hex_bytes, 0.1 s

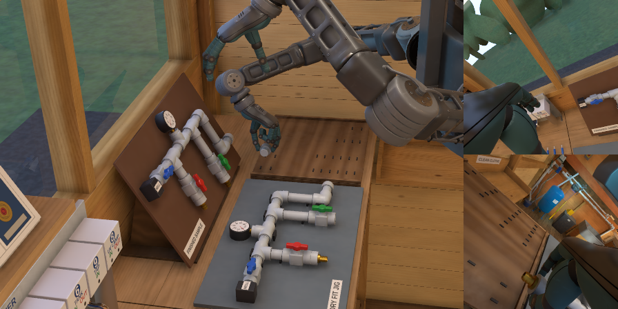R 51 1005 1902, -4 99 -13, 96 1 -27, 16, tips 15 26 124, 16 69 125, 6 43 65, -10 41 57. L -15 554 1398, 0 100 0, 100 0 10, 96, tips 15 12 123, 21 -106 124, 4 -106 125, -13 -107 122. Base. Camera 1107, -2 47 88, 100 5 0

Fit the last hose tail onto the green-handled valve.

6EB87B81480E807890FE2800800800800800800800800800800800800800800800800800800000800800800800800800800800800800800800800800800
